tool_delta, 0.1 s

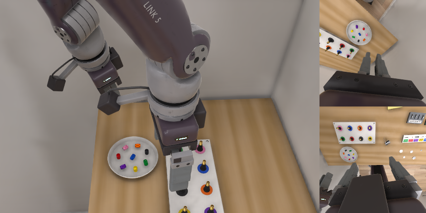R 20 460 324, 0 100 0, 23 0 -97, 94. L -105 530 544, 17 97 20, -51 -9 86, 18. Camera 718, 0 72 69, 100 0 0

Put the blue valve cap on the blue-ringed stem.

R502499500 L501491515497493492500
